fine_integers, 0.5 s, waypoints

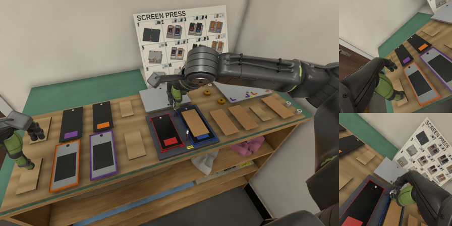R 480 -178 86, 0 0 -100, 100 0 0, 6, tips 15 37 124, 24 57 125, 6 58 124, -10 43 55, -22 42 51. L 417 222 106, 0 0 -100, -100 0 0, 70, tips 15 -4 124, 24 -89 125, 7 -89 125, -10 -41 66, -22 -39 60. Base. Head -19 46. Camera 98 -26 466, 66 -23 -72, -32 -95 0
48022,-17751,8578,-22185,-22227,-49,598,1531,3656,12387,2359,5697,12523,575,5813,12450,-989,4273,5549,-2189,4224,5080,41729,22243,10584,-22175,22218,45,6991,1498,-417,12437,2413,-8901,12533,668,-8916,12525,-1024,-4066,6563,-2173,-3927,5952,0,0,0,-3298,8015

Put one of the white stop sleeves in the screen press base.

48002,-17708,7054,-22185,-22228,-48,0,1711,5009,11881,2192,4919,12246,555,5055,12092,-1005,4256,5564,-2153,4222,5080,41753,22250,10575,-22172,22212,46,6961,1500,-467,12439,2414,-8881,12534,670,-8901,12525,-1026,-4064,6567,-2149,-3938,5955,7,-17,3,-3291,8013
